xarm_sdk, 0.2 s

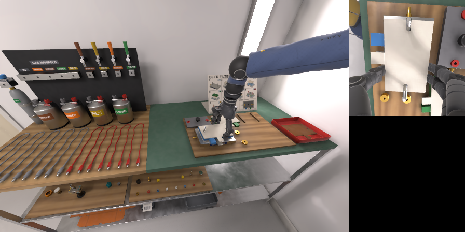R 707 -50 72, -2 2 -100, 89 46 -1, 98, tips 0 -62 177, 15 58 178, -15 58 178. Base. Camera 139 26 540, 76 28 -59, 35 -94 0
arm.set_servo_cartesian([707.3, -50.0, 72.3, -179.7, -1.4, 117.5])
arm.set_gripper_position(546)
arm.move_thumb(0.0, -62.4, 176.6)
arm.move_index(15.2, 57.8, 178.2)
arm.move_middle(-15.2, 58.1, 177.9)
base.move(0.0, 0.0, 0.0)

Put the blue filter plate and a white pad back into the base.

arm.set_servo_cartesian([707.3, -50.5, 64.8, -179.8, -1.5, 117.5])
arm.set_gripper_position(465)
arm.move_thumb(0.0, -39.5, 175.6)
arm.move_index(15.2, 40.8, 177.3)
arm.move_middle(-15.2, 41.0, 177.0)
